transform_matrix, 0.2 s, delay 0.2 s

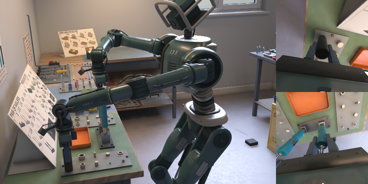R 462 -52 983, 0 0 -100, 1 -100 0, 27. L 637 254 853, -1 0 -100, 1 -100 0, 33. Base. Camera 581 1391 1498, -20 -92 -33, -98 22 -3
right matrix: 1.000 0.010 0.005 0.462 0.010 -1.000 0.001 -0.052 0.005 -0.001 -1.000 0.983; gripper: 0.027
left matrix: 1.000 0.013 -0.005 0.637 0.013 -1.000 -0.001 0.254 -0.005 0.001 -1.000 0.853; gripper: 0.033
base: 0.000 0.000 0.000

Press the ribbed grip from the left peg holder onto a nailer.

right matrix: 1.000 0.010 0.006 0.462 0.010 -1.000 0.000 -0.052 0.006 0.000 -1.000 0.985; gripper: 0.000
left matrix: 1.000 0.013 -0.004 0.636 0.013 -1.000 -0.001 0.255 -0.004 0.001 -1.000 0.853; gripper: 0.000
